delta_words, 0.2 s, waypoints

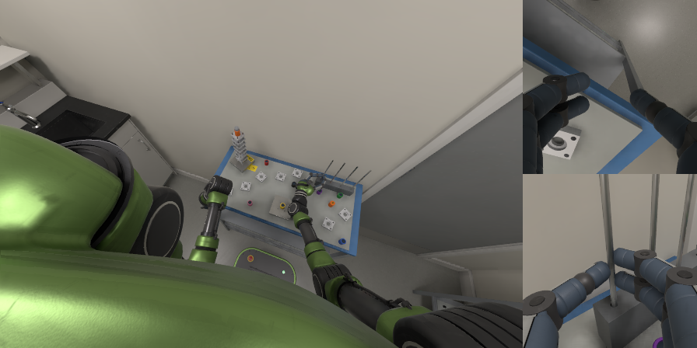R 316 808 438, 82 1 57, 57 0 -82, 1, tips 0 -8 145, 12 11 147, -12 10 147. L -232 852 286, 0 100 0, -99 0 -17, 35, tips 0 27 145, 12 -25 147, -12 -25 147. Base. Camera 910, 0 87 49, 100 0 0

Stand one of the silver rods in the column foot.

R up 32 close 1t500508496i500493497m500493497 L right 0 open 1t500500500i500500501m500500501 B500500500
